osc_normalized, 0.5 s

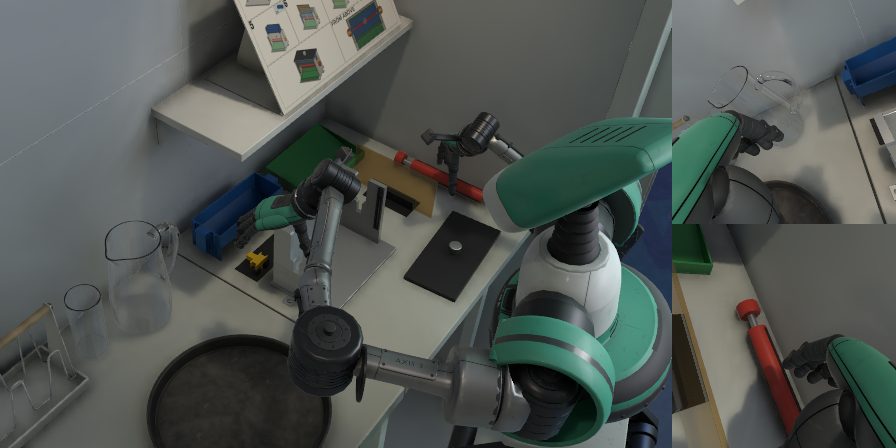R 321 -537 87, 1 3 -100, 43 -90 -3, 92, tips 15 -7 124, 21 101 125, 4 101 125, -12 101 122, -28 101 104. L 536 -49 237, 0 0 -100, -100 0 0, 96, tips 15 12 123, 21 -106 124, 4 -106 125, -13 -107 122, -28 -104 102. Base. Camera 130 990 1360, 20 -69 -69, -94 -33 6

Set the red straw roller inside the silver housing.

[0.001, -0.086, -0.102, -0.063, -0.001, -0.555, -0.92, 0.000, 0.000, 0.000, 0.000, 0.000, 0.000, 0.000, 0.000, 0.000, 0.000, 0.000, 0.000, 0.000, 0.000, 0.000, 0.000, 0.000, 0.000, 0.000, 0.000, 0.000, -1.00, 0.000, 0.000, 0.000, 0.000, 0.000, 0.000, 0.000, 0.000, 0.000, 0.000, 0.000, 0.000, 0.000, 0.000, 0.000, 0.000, 0.000, 0.000]
